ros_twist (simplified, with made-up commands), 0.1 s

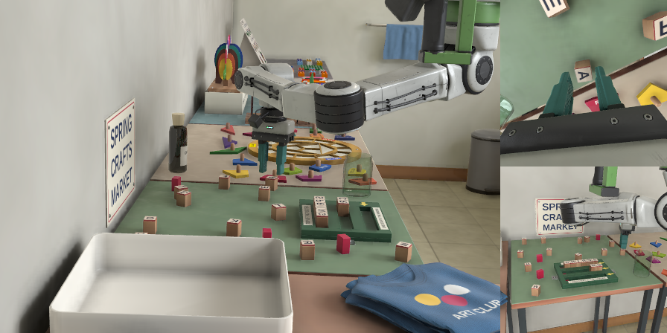R 755 -86 55, 0 0 -100, 94 -35 0, 35. Base. Camera 769 1768 508, 2 -97 -24, -100 -3 3

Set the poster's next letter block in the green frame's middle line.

twist: {linear: {x: 0.002, y: -0.003, z: -0.073}, angular: {x: 0.00, y: 0.00, z: 0.00}}
gripper: {position: 0.035}
cmd_vel: {linear: {x: 0.000, y: 0.000}, angular: {z: 0.00}}
